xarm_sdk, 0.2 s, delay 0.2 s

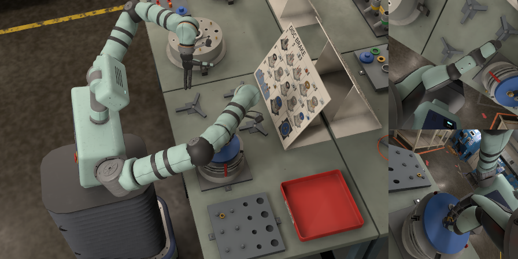R 497 -131 1033, 0 0 -100, -95 -32 0, 10, tips 14 28 104, 18 50 105, 4 51 105. L 419 112 1112, -21 -89 -41, 9 -44 89, 71, tips 101 -4 42, 19 -89 104, 4 -85 108. Base. Camera 246 -1158 2545, 8 59 -80, 97 -23 -7
right.set_servo_cartesian([497.2, -131.4, 1032.6, -179.8, 0.0, -71.0])
right.set_gripper_position(107)
right.move_thumb(13.9, 27.9, 103.9)
right.move_index(17.7, 50.2, 104.7)
right.move_middle(3.8, 51.0, 105.3)
left.set_servo_cartesian([419.3, 111.9, 1112.1, 114.9, 9.7, -8.7])
left.set_gripper_position(751)
left.move_thumb(100.8, -3.5, 42.3)
left.move_index(19.2, -89.4, 104.0)
left.move_middle(3.9, -85.4, 107.8)
base.move(0.0, 0.0, 0.0)

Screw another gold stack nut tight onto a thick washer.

right.set_servo_cartesian([494.2, -132.0, 1032.0, -179.9, -0.1, -122.9])
right.set_gripper_position(0)
right.move_thumb(12.6, 36.3, 101.4)
right.move_index(17.7, 45.7, 103.2)
right.move_middle(3.8, 46.4, 103.8)
left.set_servo_cartesian([419.1, 111.9, 1112.1, 114.9, 9.8, -8.7])
left.set_gripper_position(754)
left.move_thumb(101.0, -3.7, 42.1)
left.move_index(19.1, -89.9, 104.0)
left.move_middle(3.8, -86.2, 107.1)
base.move(0.2, 0.0, 0.0)
